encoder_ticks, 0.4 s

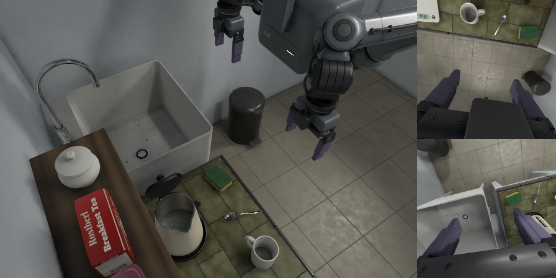R joints 154 11 -109 111 -55 55 -159, 329 16 455, 1 2 -100, 5 100 2, 94. L joints 5 138 10 119 -73 47 127, 352 406 432, 3 0 -100, -4 -100 0, 94. Torso joints 422. Base. Camera 798 689 1051, -31 -53 -79, -86 52 -1
3803,2169,813,3311,1417,2678,243,94,2109,3613,2160,3404,1221,2584,3497,94,422,0,0,2048

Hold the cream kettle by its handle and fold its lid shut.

3713,2202,805,3326,1443,2532,390,54,2084,3588,2208,3441,1294,2502,3500,48,422,0,0,2048
